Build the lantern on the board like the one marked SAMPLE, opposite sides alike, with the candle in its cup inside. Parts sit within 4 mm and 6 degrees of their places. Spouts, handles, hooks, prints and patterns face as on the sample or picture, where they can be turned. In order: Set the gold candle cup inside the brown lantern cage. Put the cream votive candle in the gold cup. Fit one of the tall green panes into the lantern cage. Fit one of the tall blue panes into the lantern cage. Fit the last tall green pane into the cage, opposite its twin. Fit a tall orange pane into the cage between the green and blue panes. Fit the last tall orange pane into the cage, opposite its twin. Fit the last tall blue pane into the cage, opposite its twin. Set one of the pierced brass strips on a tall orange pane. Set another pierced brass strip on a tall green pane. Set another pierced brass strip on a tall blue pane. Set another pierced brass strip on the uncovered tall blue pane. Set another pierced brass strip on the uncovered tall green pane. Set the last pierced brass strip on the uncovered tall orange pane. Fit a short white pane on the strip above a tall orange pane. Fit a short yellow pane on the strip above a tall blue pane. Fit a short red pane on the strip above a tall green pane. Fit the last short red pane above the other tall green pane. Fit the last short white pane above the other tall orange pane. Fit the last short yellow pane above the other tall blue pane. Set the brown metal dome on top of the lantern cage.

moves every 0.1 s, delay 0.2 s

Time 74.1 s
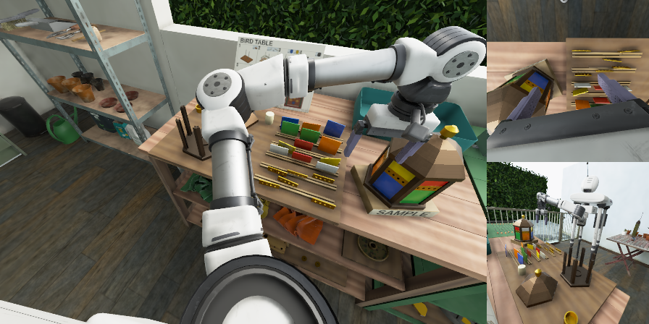C549 R579589330499600500402499519110e492551334

hold
B502502500
B508508500
B515516500
B522525500
B528531500
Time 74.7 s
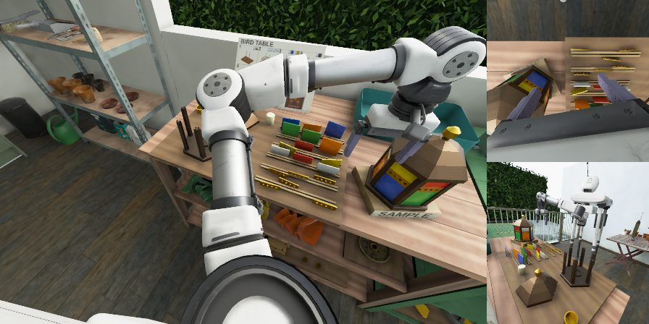C549 R579589330499600500402499519110e492552335

B533535500
B535538500
B535539500
B534537500
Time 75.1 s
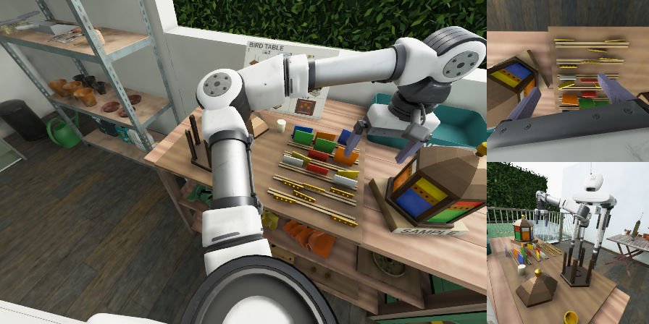C549 R579589330499600500402499519110e494551332

B532534500
B527529499
B521523499
B515516500
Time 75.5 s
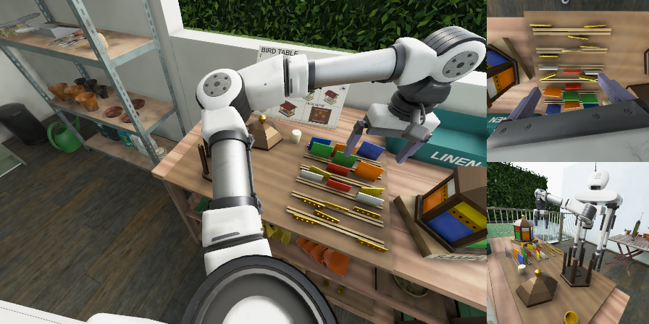C549 R579589330499600500402500519110e492551334

B507508500
hold
hold
hold
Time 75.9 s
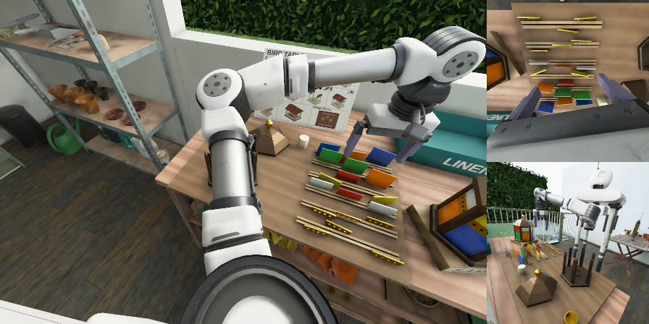C549 R580589330500600500402500519110e492551334

hold
hold
hold
R493501506500498500500
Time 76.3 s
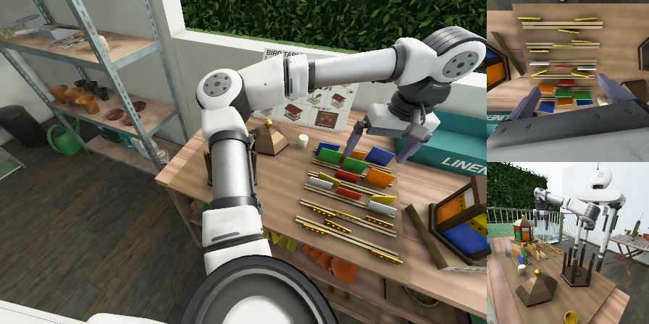C549 R579589330499600500402499519110e492551334

R484504514500496500500
R473506523500493500500
R465508529500491500500e465497491
R461509533500490500500e462492487
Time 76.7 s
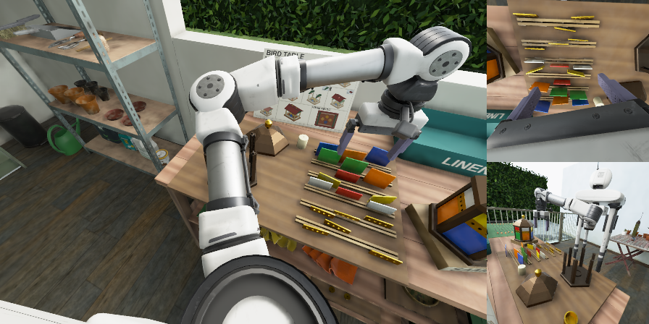C549 R573590336499600500401499513110e486553333

R459508534500490500460e465498488
R459509534500490500460e469505490
R459509534501490500460
R460509534501490500500
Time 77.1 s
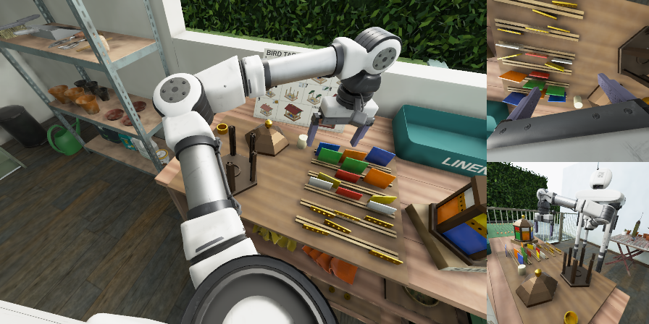C549 R556594350500600499400500498110e470552329

R460509534500490501463
R460509534500490501500
R460509534501490500500
R459509534501490500500
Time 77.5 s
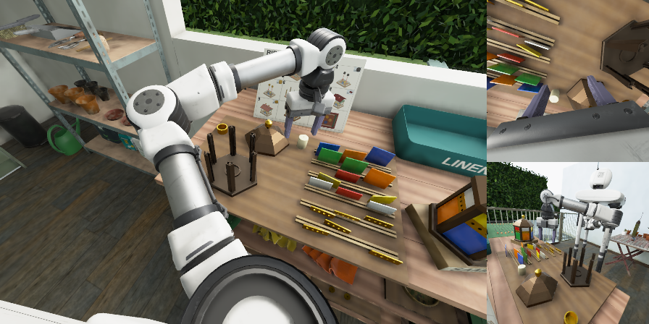C549 R539598365499600500401499483070e460556325

R459509534500490501500
R460510533500490501500
R460511533501490500500
R460511533501489500500
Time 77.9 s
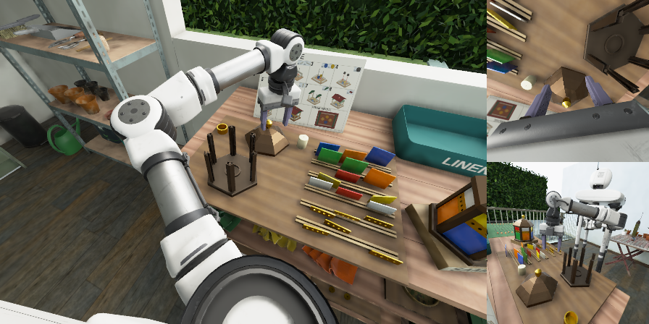C549 R522602379499600499405499469064e455558322

R460512533500489500500
R461514533500490500500
R461515533501490501500
R461516533501490501500
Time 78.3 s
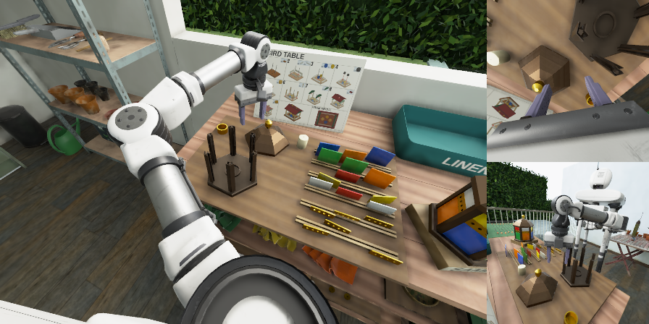C549 R505607394500600499411500454064e453562322

R462517532501490501500
R463520531501490501500
R465523530501490500500
R468529528501490500500
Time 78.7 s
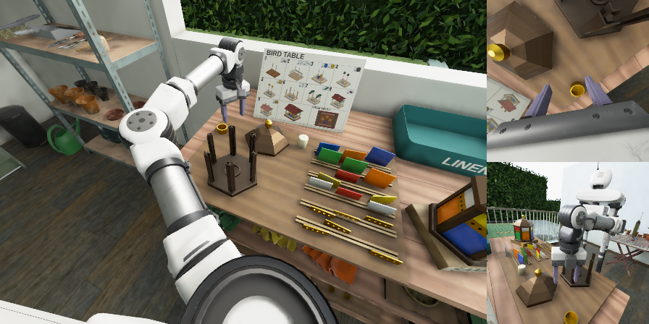C549 R489615408499600500419499441064e456566324

R473532524501491501500
R483529515501495501500
R492522507
R498512503
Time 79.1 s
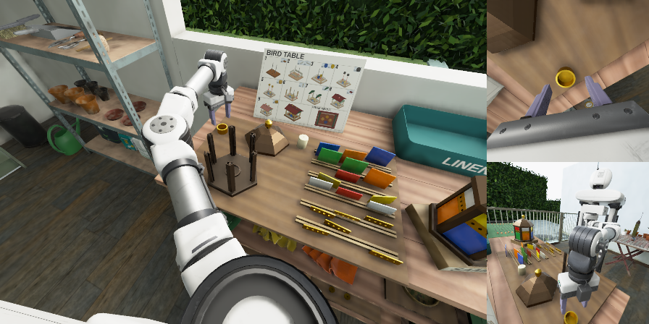C549 R478626417499600500427499432064e461571328

R500505501
hold
hold
hold
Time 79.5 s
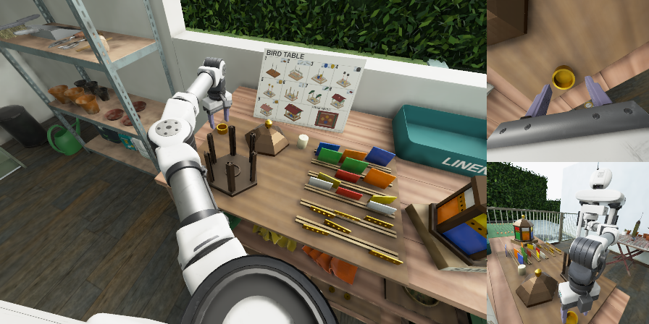C549 R477631418499600500427500432064e462574329

R500500501
hold
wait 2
R504503501
R508506502500500499500
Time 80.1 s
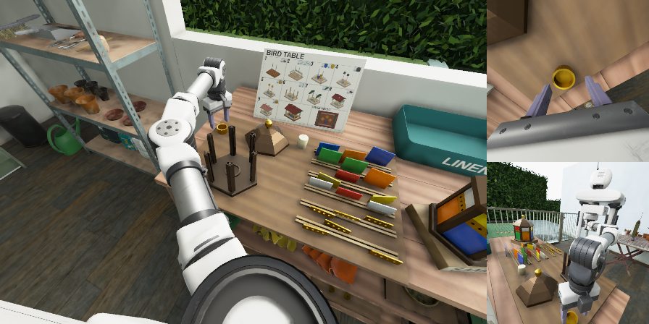C549 R477631418499600500427500432064e462574329

R506510501
R502513500
R500515500
R500513500
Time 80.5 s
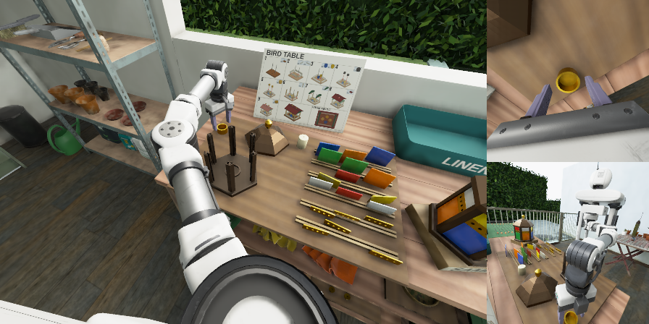C549 R479635419500600500427500432064e463576330

R500508500
hold
hold
R500500500500500500460
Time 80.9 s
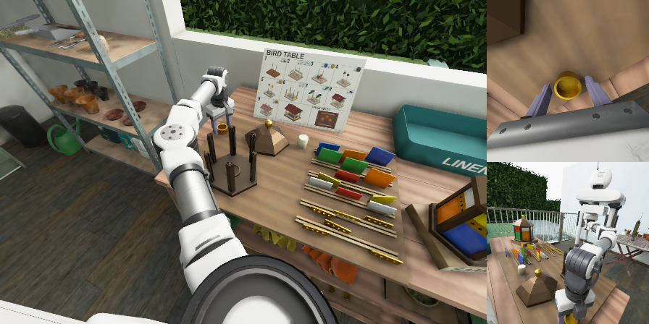C549 R479638419500600500427500432064e463578330

R500500500500500500460
R500500500500500500460
R500500500500500500460
R500500500500500500460
R500500500500500500490
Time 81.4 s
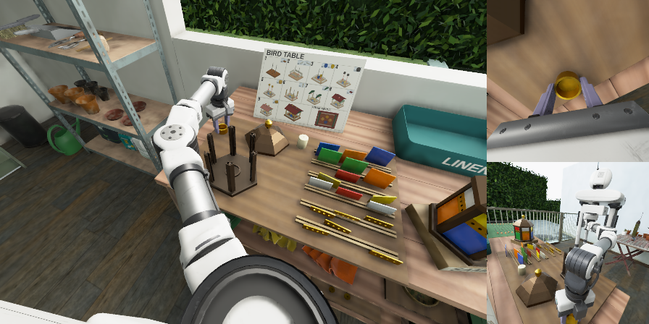C549 R479638419500600500427500432046e463578330

R500499500500500500490
R500492500500500500490
R500482500
R501469498
R502458496
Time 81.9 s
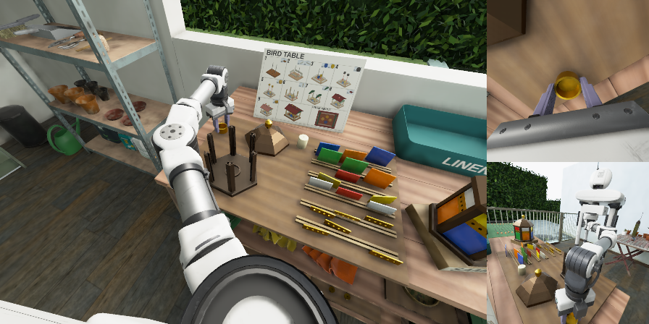C549 R479635419500600500427500432046e463576329

R502452490
R503451484
R506453478
R507457471499499499500
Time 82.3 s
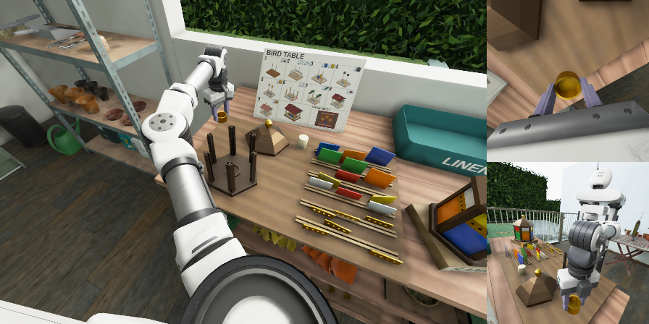C549 R480616415500600501427500432046e460566327

R509463464
R510469458
R511477454
R512483451
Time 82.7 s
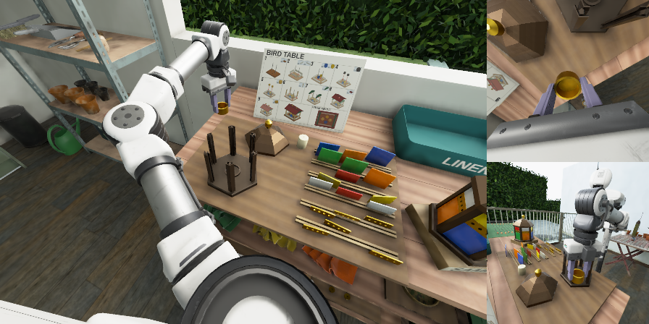C549 R483601402500600501427500431046e452559320

R513489450
R513493449499500499500
R512501449
R511510451e479509477
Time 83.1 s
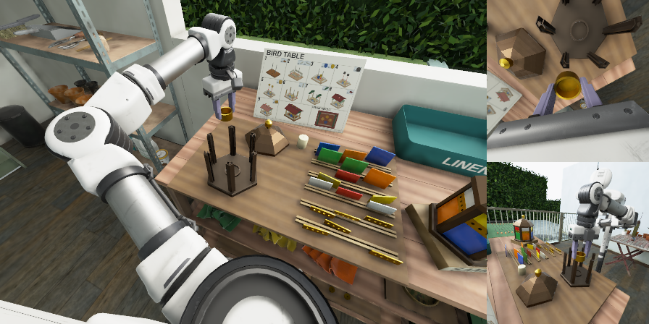C549 R488594379500600501427500431046e438554306

R510526460e482516482
R508540472
R505549483
R502548490
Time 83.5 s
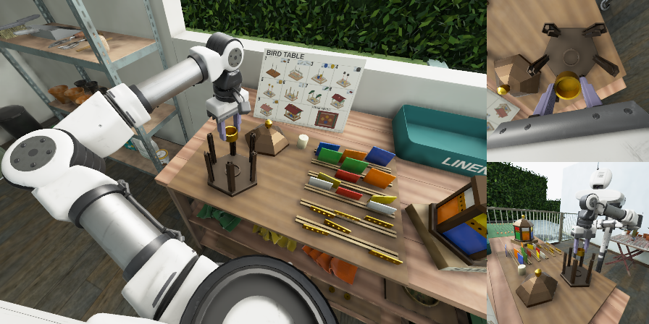C549 R492604362500600501427500431046e430559297

R501538495
R501526498
R500513500
R500505500
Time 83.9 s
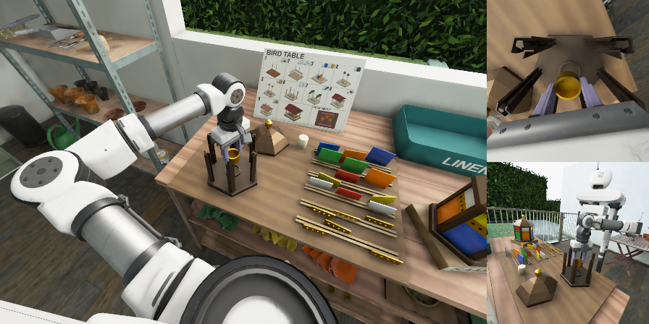C549 R493619359500600500427500431046e427566296

hold
R500500500
hold
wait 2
R498499500
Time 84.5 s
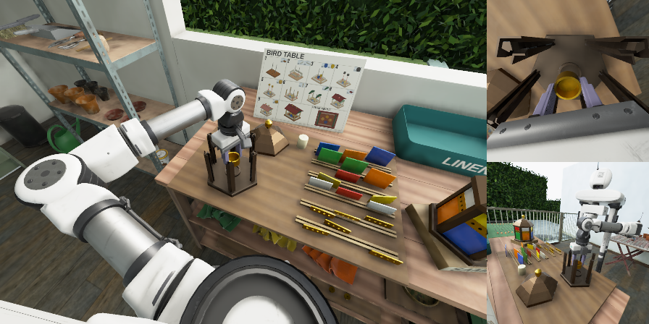C549 R493622359500600500427500431046e427568296

R496501499499501501500
R497507499
R499514500500500500500
R500520500
R500521499
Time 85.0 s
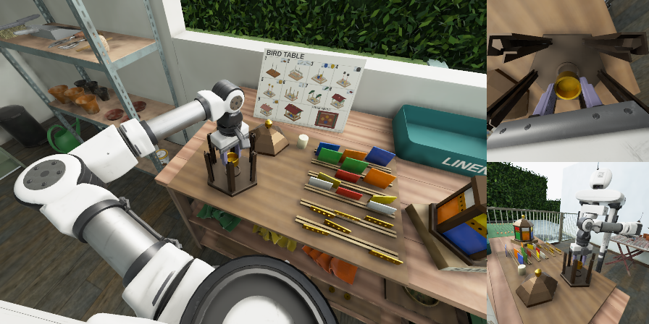C549 R492623359499600499427499432046e427569296

R500517500
R500511500
R500508500
R500506500
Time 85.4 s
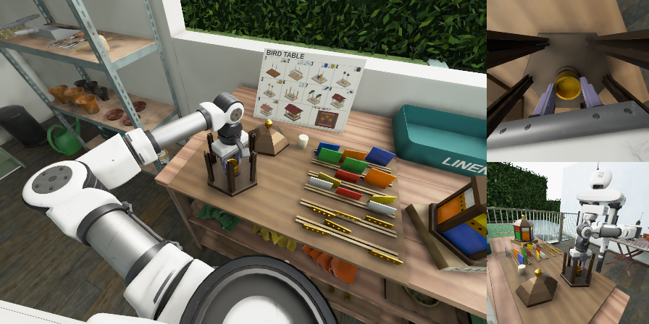C549 R492632359500600500427500432046e427573296

R500503500
hold
hold
R500501500500500500511
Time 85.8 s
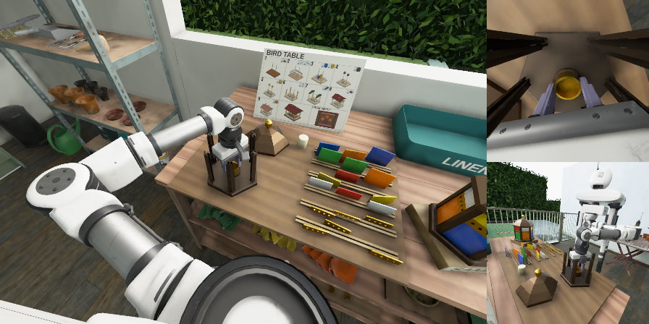C549 R492634359500600500427500432046e427574296

hold
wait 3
R500500500
hold
hold
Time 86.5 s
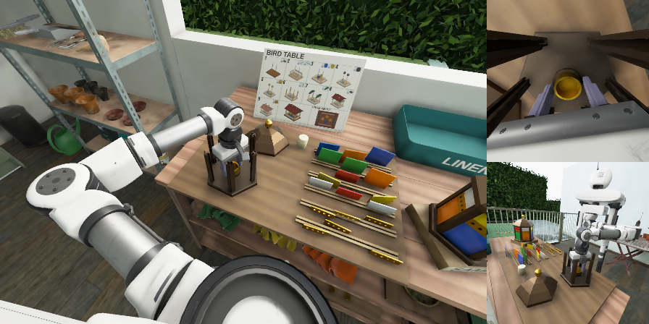C549 R492634359500600500427500432057e427574296

R500492500
R500482500
R500469500
R500459500
R501451500
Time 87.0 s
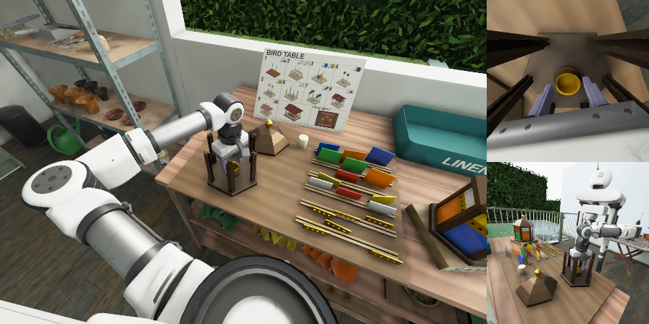C549 R492629359500600500427500432057e427572296

R502448501
R508451504
R517457509
R531474516
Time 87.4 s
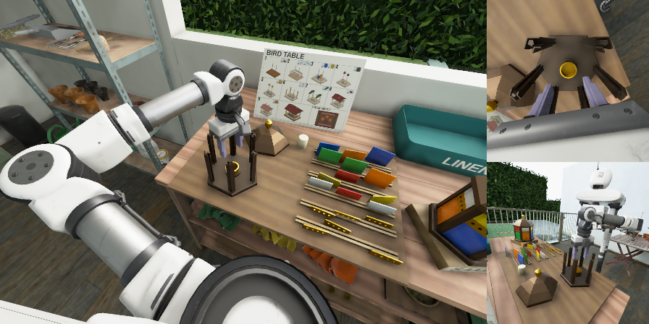C549 R493606359500600500427500432057e429559296

R542491522
R547501525
R548502525
R548503525
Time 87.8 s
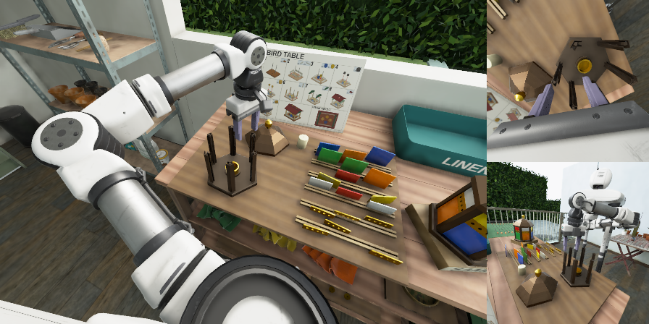C549 R509599367499600499427499432057e441554310

R547504525
R547506525
R547507525
R547510524
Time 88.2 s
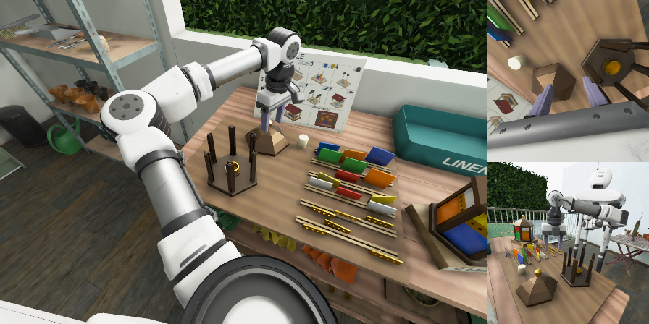C549 R527600377499600499427499432057e454554320

R546513524
R544518524
R542523523
R535532519
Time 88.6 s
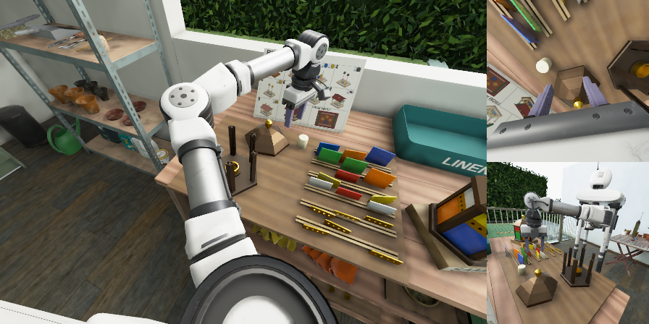C549 R549606388500600499427499432057e479558333

R527537514
R515533509
R505524504
R500514501
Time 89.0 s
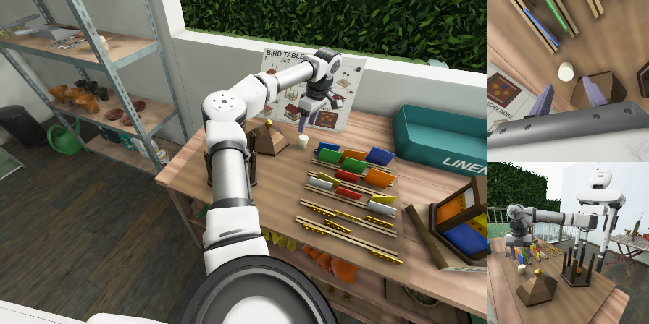C549 R561620394500600499427499432057e492565337

R499506500501500500500
hold
hold
R500500500
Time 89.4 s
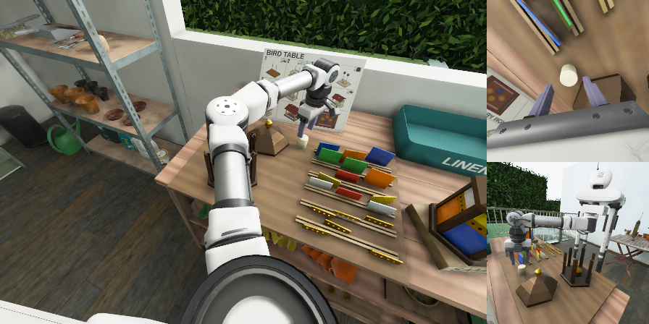C549 R562623394500600500427500432057e492567337

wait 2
R500508499
R499515497
R499518498499500500500
R500515499
R500514500
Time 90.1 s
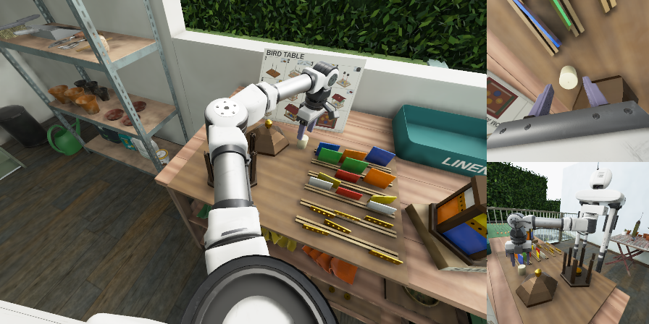C549 R561627394500600500427500432057e491568338

R500512500
R500507500
hold
R500500500
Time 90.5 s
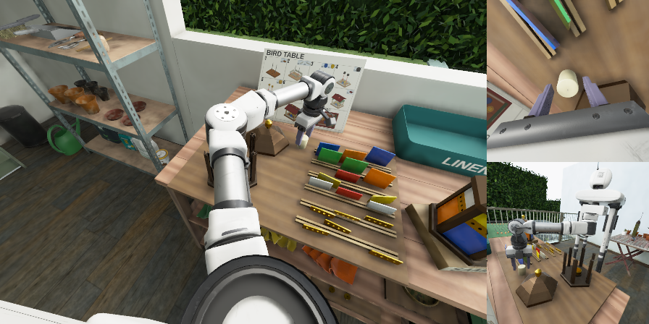C549 R561633394500600499427499432057e491572338

R500500500500500500460
R500500500500500500460
R500500500500500500460
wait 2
R500500500500500500460
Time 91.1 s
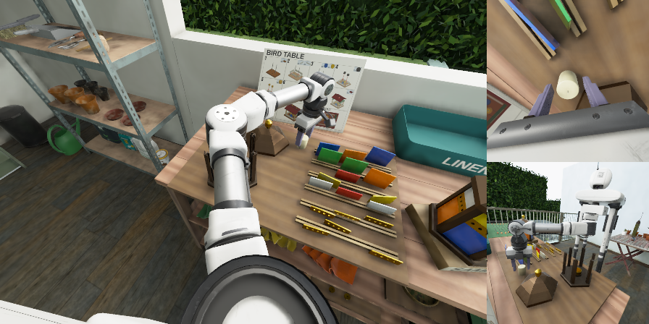C549 R561633394500600499427499432044e491572338

R500500500500500500490
R500500500500500500490
R500496500500500500490
R500489500
R499477499
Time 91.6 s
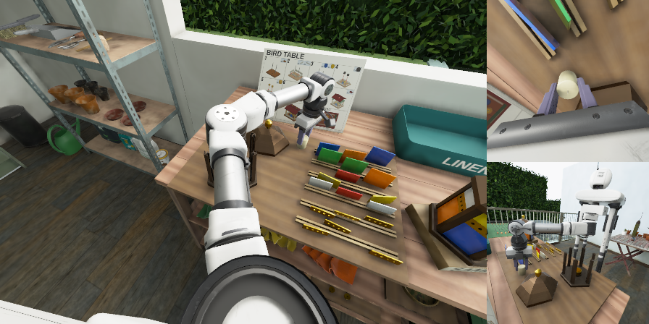C549 R561633394500600499427499432036e491572338

R497465498
R493457496
R487453494
R481453491
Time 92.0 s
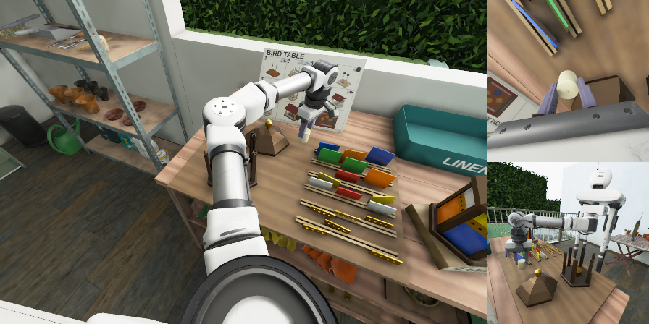C549 R560619393500600499427499432036e489565337

R476456487
R470462484
R465468482
R461473480
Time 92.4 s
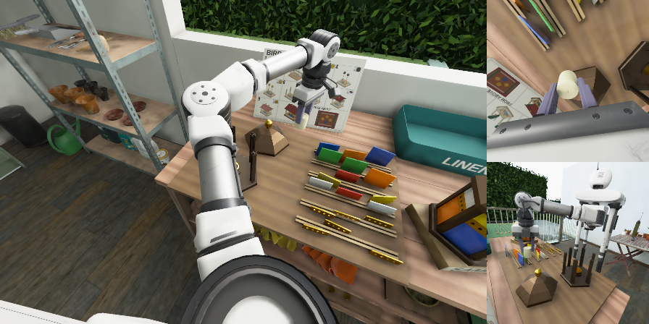C549 R552603389500600500427499432036e483557334

R458478479
R456483478
R455487477
R455490476
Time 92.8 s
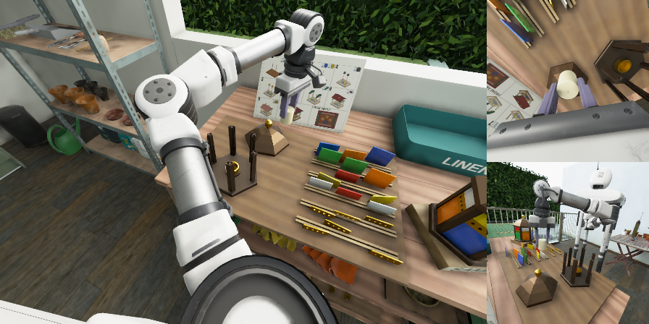C549 R532591379500600500427500432036e463550324

R454493477
R454496477
R454498476
R456506477
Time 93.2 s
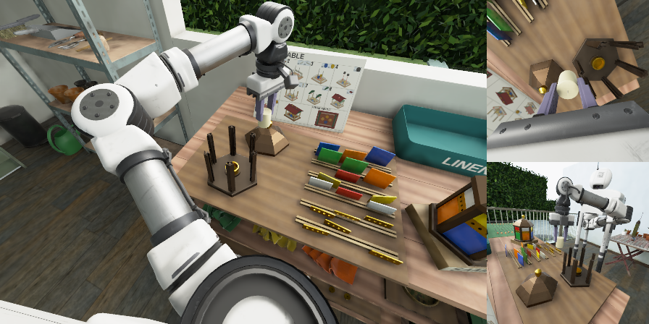C549 R512587369500600500427500432036e446549312

R460519480
R469534485
R479544490
R487549494
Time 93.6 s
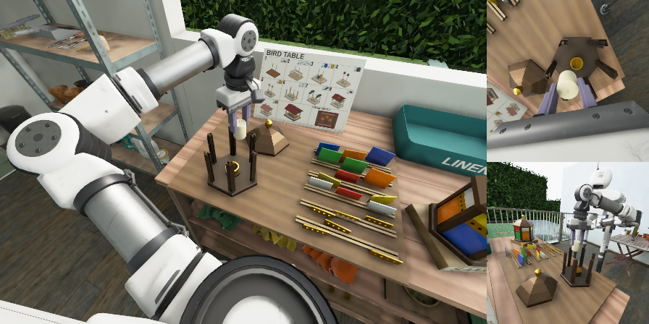C549 R496595361500600500427500432036e432555299

R493550496
R497543498
R499531499
R499518500
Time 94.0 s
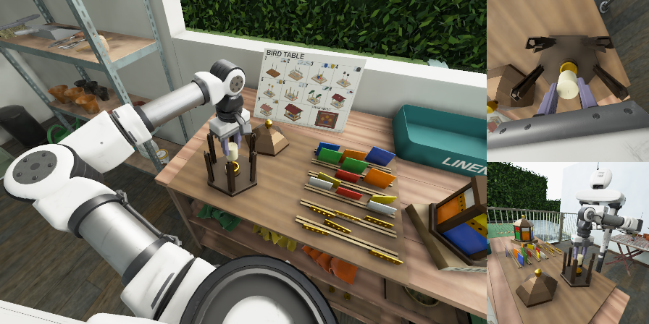C549 R492615359500600499427499432036e428565296

R500508500
R500502500
hold
R500500500
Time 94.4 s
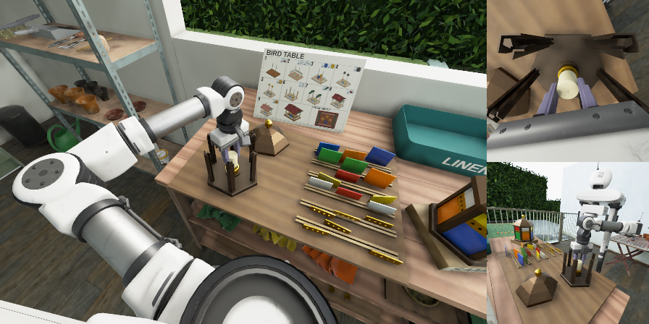C549 R492620359500600500427499432036e427567296

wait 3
R500503499
R500506499
R500508499
R500508500
R500510500
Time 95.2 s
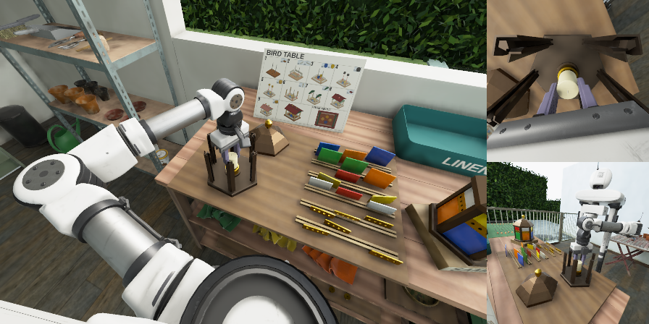C549 R492622358500600500427499432036e427568296

R500511500
R500510500
R499507500
R500504500
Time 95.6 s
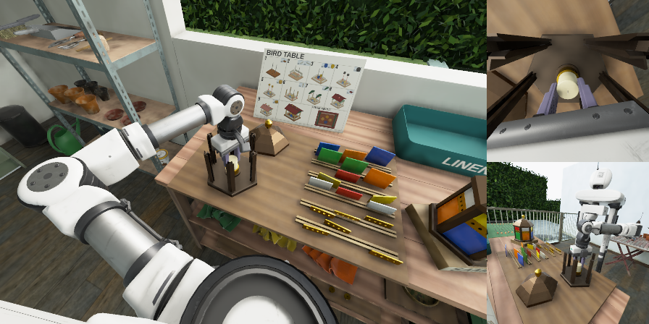C549 R492626358500600500427499432036e427571296

hold
hold
R500501500500500500518
hold
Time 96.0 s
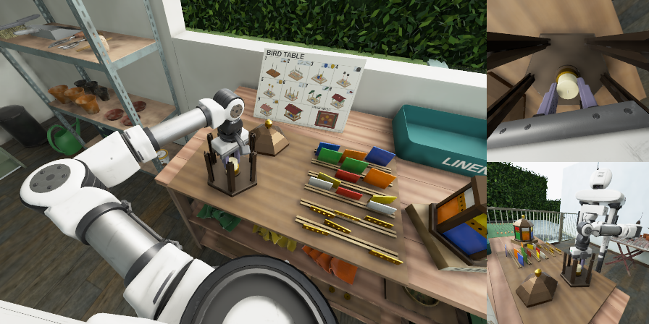C549 R492628359500600500427499432036e427571296

hold
hold
hold
hold
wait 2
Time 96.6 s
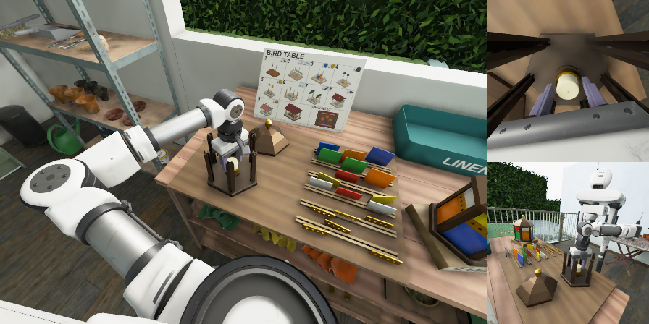C549 R492628358500600500427499432054e427571296

R500491500
R500481500
R501468500500498500500e502488501
R503457500500496500500
R508450502500495500500
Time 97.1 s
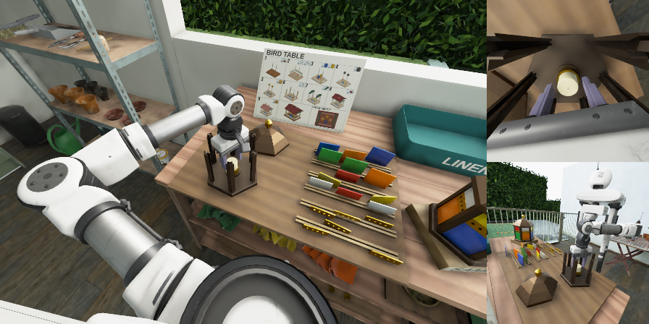C549 R492624358500600500427500432054e427569296

R514449503500495500466
R526456504500495500500
R538466505500494500500
R547481507500494500500
